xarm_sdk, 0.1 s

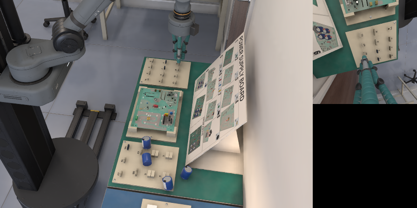R 582 245 873, 0 -1 -100, -87 -49 0, 17. Base. Camera 655 -861 1775, -10 67 -73, 99 15 0
arm.set_servo_cartesian([581.9, 245.5, 872.9, 179.8, -0.5, -60.4])
arm.set_gripper_position(113)
base.move(0.0, 0.0, 0.0)

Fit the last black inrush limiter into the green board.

arm.set_servo_cartesian([581.4, 266.5, 867.7, 180.1, -0.3, -60.4])
